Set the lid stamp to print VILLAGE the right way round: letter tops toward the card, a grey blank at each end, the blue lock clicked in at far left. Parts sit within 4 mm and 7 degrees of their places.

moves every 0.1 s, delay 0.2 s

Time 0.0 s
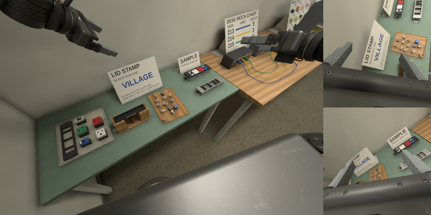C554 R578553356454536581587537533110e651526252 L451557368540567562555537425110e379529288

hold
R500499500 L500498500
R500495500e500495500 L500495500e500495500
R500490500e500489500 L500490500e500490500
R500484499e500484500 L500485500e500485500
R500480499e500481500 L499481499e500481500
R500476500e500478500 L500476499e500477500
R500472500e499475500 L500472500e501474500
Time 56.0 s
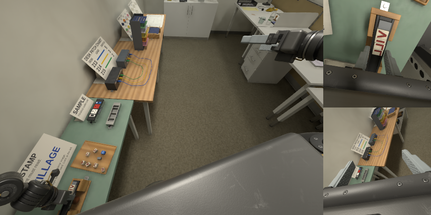C554 R578553356454536581587537533110e651525252 L387688254500600499600500492034e346576230

L500498500
L500496500
L500492501501500501500
L500488502502499502500
L498488506506497507500
L497492513512495513500
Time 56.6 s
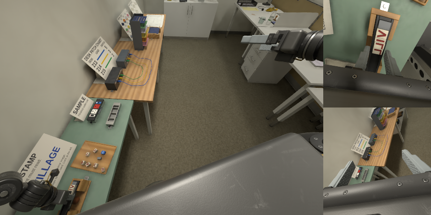C554 R578553356455536581587537532110e651525252 L387686254500600500600500491034e346576230

L498495523517491516500
L498496531520486514500
L499498536518483508500e505513513
L499500537514482499500e506506513
L500502539510481492500
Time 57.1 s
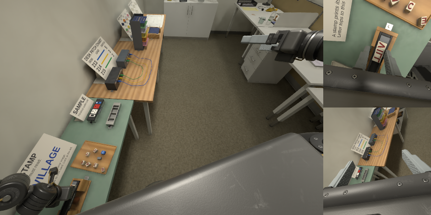C554 R578553356454536581587537532110e651525252 L386682263479596520598520507034e347579232

L500504538507480489500
L500510537504480488500
L501519535501480488500
L502528532495481487500
L503533526486483485500
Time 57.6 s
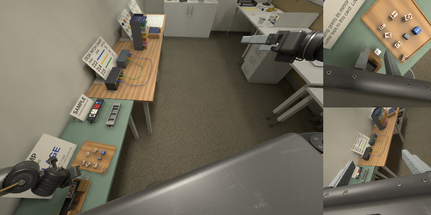C554 R578553356455536581587537533110e651526252 L386684282480594528590506543034e350582240

L502531518483487486500
L502525511484491489500
L502518504489495493500
L501510501
hold
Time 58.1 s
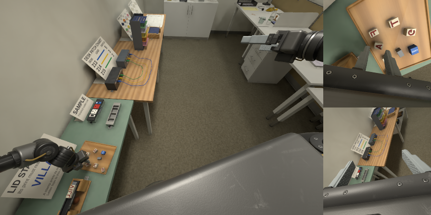C554 R578553355455536581587537532110e651525252 L387700294497600505575499566034e359589255

L500501499
hold
hold
hold
L500506500499501500500
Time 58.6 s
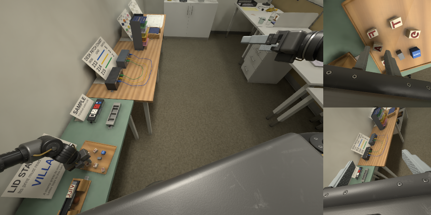C554 R578553356455536581587537533110e651526252 L388702294500600500574500567034e361591258

L500512500
L500513500500501500500
L500510500501501500483
hold
L500502500500500500500
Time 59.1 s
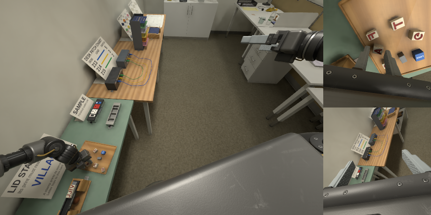C554 R578553356454536581587537533110e651525252 L388706294500600500575500566034e363593258

hold
hold
L500498500
L500495500
L500488500501500501500
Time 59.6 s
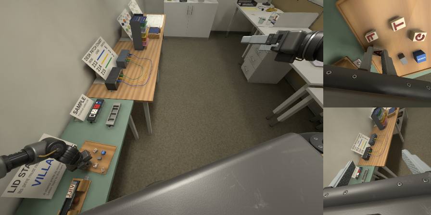C554 R578553356454536581587537532110e651526252 L388707294500600500575500566021e363594258

L500480499503501502500
L498472496510504507500e483482484
L496468491518507513500e478482472
L495464481521512519500
L496463473519515521500
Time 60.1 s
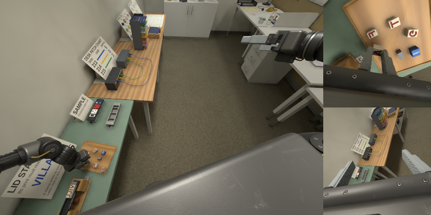C554 R578553356454536581587537532110e651526252 L387700294496600506577499564021e359589255

L497465463510518518500
L497471458500519514500
L498480457493519511500
L498489456489519510500
L499496455486519506500e495491489
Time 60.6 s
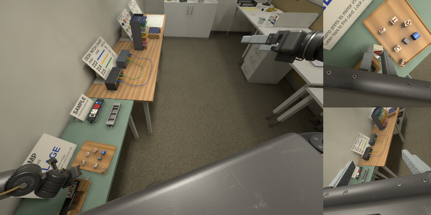C553 R578553356454536581587537533110e651526252 L386682279473590533590511541021e349582237

L500501455483519501500e495489491
L502504458479518491500
L504505463477515483500
L504507474481510481500
L503509485488506485500
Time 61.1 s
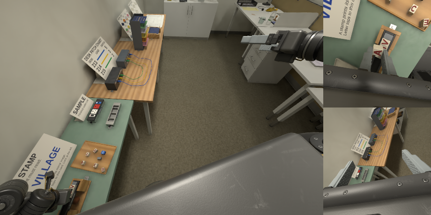C554 R578553356454536581587537533110e651525252 L385680257478596519598522504021e346576229

L502508494494502491500
L501505498
L500503500
hold
L500500500
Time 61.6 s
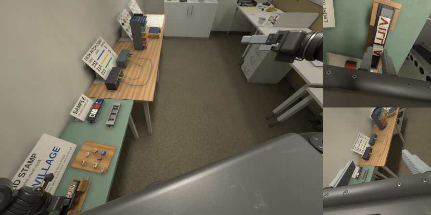C554 R578553356454536581587537533110e652525252 L387683249500600500600500492021e344572225

hold
hold
L500502501
L501505501
L501506501
L500507500
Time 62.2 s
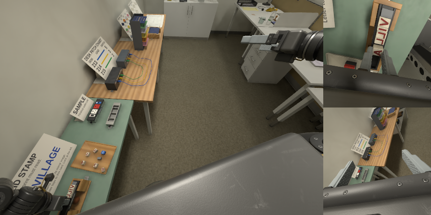C554 R578553356455536581587537532110e651525252 L387684249500600500600500492021e344573225

L500507500
L500507501
L500505502
L500502503
hold
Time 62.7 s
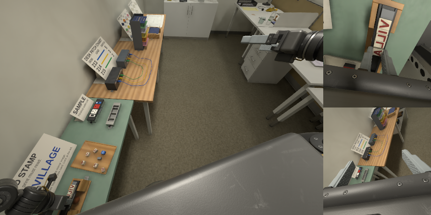C554 R578553356454536581587537533110e651525252 L387688250500600500600500492021e345575227

hold
hold
hold
L500500501500500501513
hold
hold
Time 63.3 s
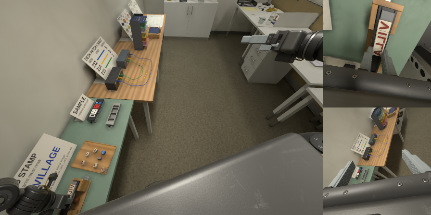C554 R578553356454536581587537533110e651525252 L387688250500600500600500492021e345575227

hold
hold
hold
L500499499
L500496499
L500492500
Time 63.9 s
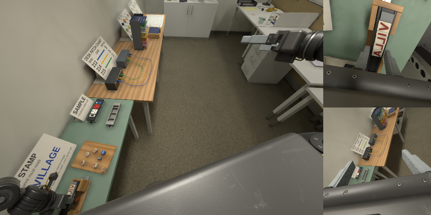C554 R578553356454536581587537533110e651525252 L387688250499600500600501492034e345576228

L500488501
L499488507504498505500
L498491515510494512500
L498495529516489515500e506511518
L498497544522483515500
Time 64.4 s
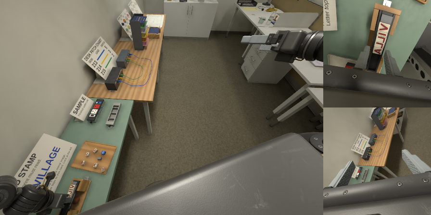C554 R578553356455536581587537532110e651525252 L387683252494600504600506494034e345574227

L499498555523478510500
L502499559520475500500
L503501563517475491500
L504504562513476487500e508505522
L504511562510476485500e512507529
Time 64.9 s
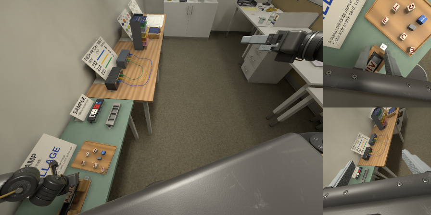C554 R578553356455536581587537532110e651525252 L387682277474592531593515534034e349581237

L505519561506476484500
L505528557498477484500
L506533549487479483500
L506532536479482484500
L505526523478487487500
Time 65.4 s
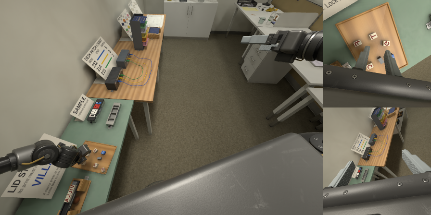C554 R578553356455536581587537532110e651526252 L389692308486595529571489570034e357587253

L504517511483492492500
L502509504491497496500
L500504500
hold
hold
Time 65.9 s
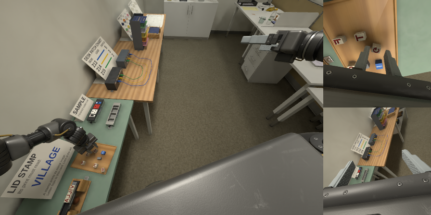C554 R578553356455536581587537532110e651525252 L391702316500600500557500582034e373593272

hold
hold
L501506500
L501512500
L501513500
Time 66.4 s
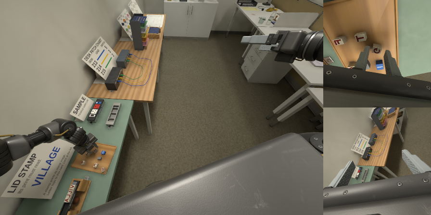C554 R578553356455536581587537532110e651526252 L391703316500600500557500582034e374594272

L499509500500500500483
L499505499
L500502500
hold
hold
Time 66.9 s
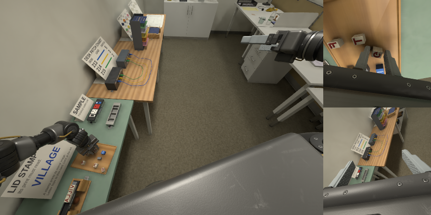C554 R578553356455536581587537532110e651526252 L392707316500600500557500582026e376597273

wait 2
L500498500
L500495500
L500488499501499500500
L500481497503497501500
L498474492512492505500e470492469
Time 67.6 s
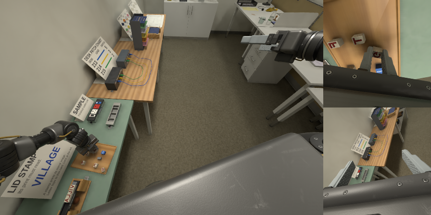C554 R578553356454536581587537532110e651526252 L392706316500600500557500582021e376596273

L496469485521484508500e461495449
L493465470528471507500
L492463455531460504500
L493465441525452497500
L494469433517448490500
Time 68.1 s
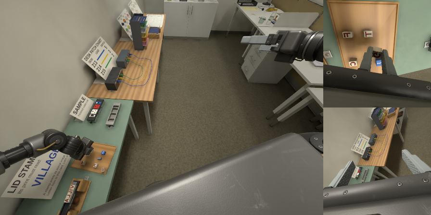C554 R578553356454536581587537533110e651526252 L390693310488596524537482591021e360593254

L494478430512446486500e486492452
L495488430509446485500e491494459
L495496432506448484500e498498462
L496501434502450484500e498501464
L497504438496454481500
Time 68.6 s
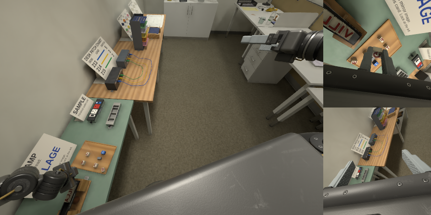C554 R578553356454536581587537533110e651526252 L387679277473590534450456575021e350590224

L500505442488458476500
L502507454486467475500
L503510471488479481500
L502510485493489488500
L501507494
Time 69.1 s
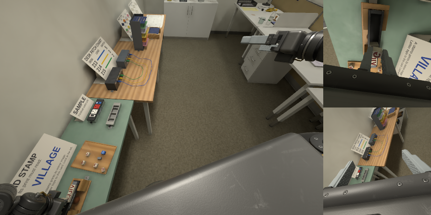C554 R578553356454536581587537533110e651526252 L386680248489599507402488518021e347584209

L500504498499499498500
hold
hold
hold
L500502502
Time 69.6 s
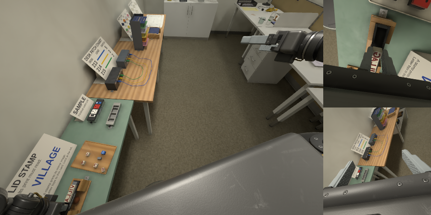C554 R578553356454536581587537533110e651526252 L387684244500600500400500508021e347582207

L500505504
L499506504
L499507502
L500507501
L500507501
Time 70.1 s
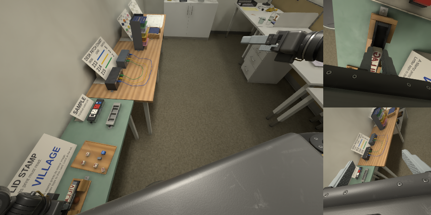C554 R578553356454536581587537532110e651526252 L386686245500600500400500508021e347583208

L500505501
L501502502
hold
L500500501
hold
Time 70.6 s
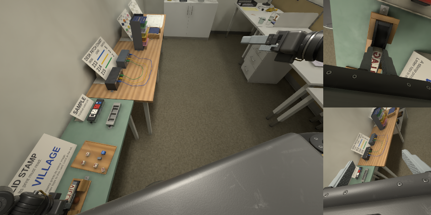C554 R578553356455536581587537532110e651526252 L387688246500600500400500508021e348585209

hold
L500500500500500500513
hold
hold
hold
L500499500
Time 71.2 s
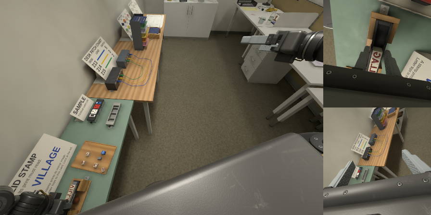C554 R578553356455536581587537532110e651526252 L387688246500600500400500508034e348585209

L500496500
L500492500
L500488501501500501500
L500487505503501506500
L502490513507504512500
L506495522511508516500
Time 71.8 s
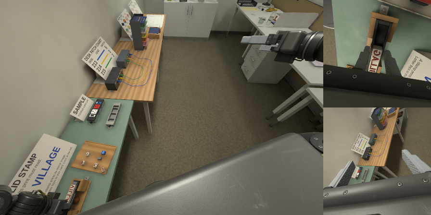C554 R578553356455536581587537532110e652526252 L387685246499600500400499508034e347584209

L511497531513513517500
L516498538511519514500
L520499541506524508500
L522502542501528505500e510517530
L524506541499531504500e511514532
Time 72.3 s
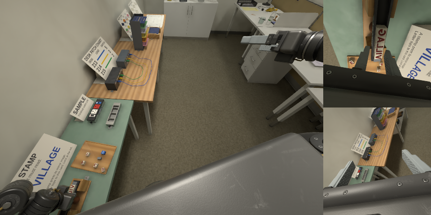C554 R578553356455536581587537532110e651526252 L391682259478595520407473524034e351593216

L526512539496534504500e512515532
L527520537492536502500
L525528532486535499500
L522533524479531495500
L517532516479524493500
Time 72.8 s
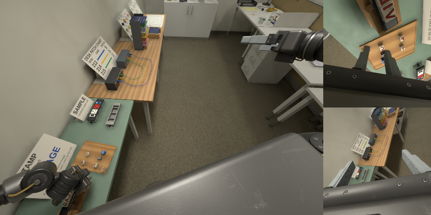C554 R578553356455536581587537532110e651526252 L404687279486595527436471571034e358602232

L511526509484514494500
L505518502491507496500
L501510500
L499504499499500500500
L500501499
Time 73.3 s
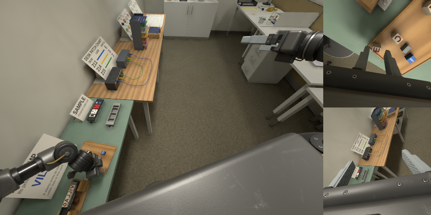C554 R578553355455536581587537532110e651526251 L411701286500600501466499594034e368607249

hold
hold
L500506501
L501512501
L501513500
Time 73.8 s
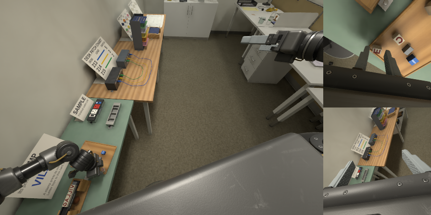C554 R578553356455536581587537532110e651526252 L411702286500600500466500594034e368608250

L500510500500500500483
hold
L500502500
hold
hold
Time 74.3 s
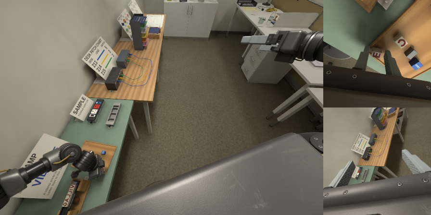C554 R578553356454536581587537532110e651526252 L411707287500600500466500594033e370610250

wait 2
L500498499
L500495500
L500488500
L499481500501499500500
L496473497507497503500
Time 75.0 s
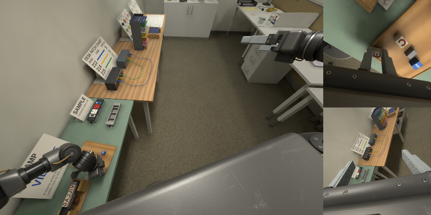C554 R578553356454536581587537532110e651526252 L411707287500600500466500594021e370610250

L491467494515494505500
L485465485521488508500
L479464476524482509500e473484447
L474465465519476506500e475481448
L472469458511472501500e479478456
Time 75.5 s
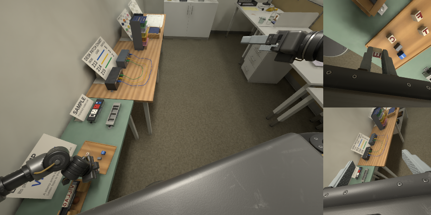C554 R578553356454536581587537533110e651526252 L408693284492598517458481589021e362604240

L473478455505470498500
L474488454502469496500
L475495452500467494500
L477499452497467492500
L482502454492470487500
